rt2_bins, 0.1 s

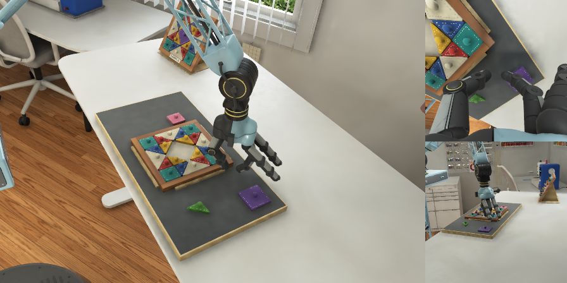R 703 -148 89, 5 -4 -100, 73 -68 6, 20, tips 0 -22 175, 30 123 158, 0 21 178, -30 124 158. Base. Camera 229 -751 822, 42 63 -65, 87 -49 8

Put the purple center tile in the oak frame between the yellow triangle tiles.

0 133 112 127 128 128 128 221 128 128 128 128 128 128 128 128 128 128 128 128 128 128 128
